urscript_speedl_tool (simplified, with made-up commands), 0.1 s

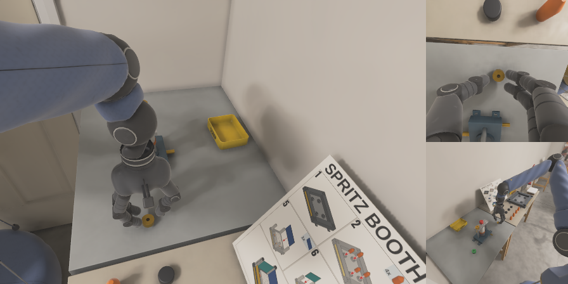R -104 533 324, 1 100 0, -96 1 -29, 31, tips 0 -27 177, 15 26 178, -15 26 178. Base. Camera 578, 6 68 73, 100 -8 0

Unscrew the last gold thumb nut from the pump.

speedl(in_tool([-0.052, -0.005, -0.202, 0.00, 0.00, 0.00]), a=5)
rq_move(202)
set_thumb([0.000, 0.000, 0.000])
set_index([0.000, 0.000, 0.000])
set_middle([0.000, 0.000, 0.000])
set_base([0.000, 0.000, 0.00])
